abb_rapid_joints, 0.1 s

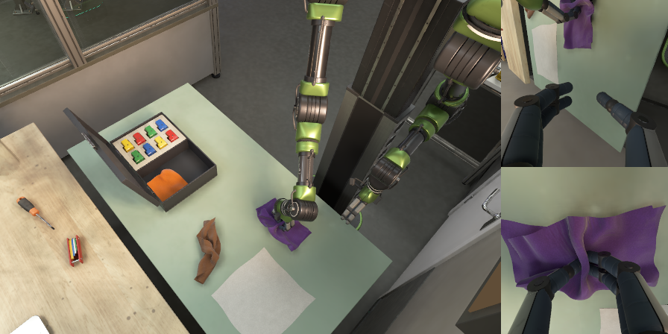R joints -43 27 39 -28 -95 -42, 445 53 867, 0 1 -100, 0 100 1, 0, tips 0 -9 144, 12 9 146, -12 9 146. L joints 3 -42 124 0 -79 -4, 285 227 977, 67 -1 -74, -74 0 -67, 35, tips 0 27 146, 12 -25 147, -12 -26 147. Torso joints 841. Base. Camera 927 346 2084, -39 -39 -83, -74 67 3
T_ROB_R: MoveAbsJ [-43.1,26.9,38.9,-27.7,-94.5,-42.1], vmax, fine, tool0;
T_ROB_R: g_MoveTo 0.4;
T_ROB_R: Set_thumb [0.0,-8.8,144.2];
T_ROB_R: Set_index [11.5,8.8,145.6];
T_ROB_R: Set_middle [-11.5,8.7,145.6];
T_ROB_L: MoveAbsJ [3.4,-42.4,123.6,0.3,-79.1,-4.0], vmax, fine, tool0;
T_ROB_L: g_MoveTo 35.2;
T_ROB_L: Set_thumb [0.0,26.7,145.5];
T_ROB_L: Set_index [11.5,-25.5,147.0];
T_ROB_L: Set_middle [-11.5,-25.7,147.0];
Set_torso [840.7];
Set_base [0.0,0.0,0.0];

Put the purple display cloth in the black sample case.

T_ROB_R: MoveAbsJ [-42.7,24.4,44.9,-27.4,-96.6,-43.9], vmax, fine, tool0;
T_ROB_R: g_MoveTo 0.0;
T_ROB_R: Set_thumb [0.0,-7.2,143.8];
T_ROB_R: Set_index [11.5,7.4,145.3];
T_ROB_R: Set_middle [-11.5,7.0,144.9];
T_ROB_L: MoveAbsJ [3.3,-42.5,123.6,0.3,-79.1,-3.8], vmax, fine, tool0;
T_ROB_L: g_MoveTo 34.8;
T_ROB_L: Set_thumb [0.0,26.0,145.4];
T_ROB_L: Set_index [11.5,-25.6,147.0];
T_ROB_L: Set_middle [-11.5,-25.8,146.9];
Set_base [-0.1,0.0,0.0];
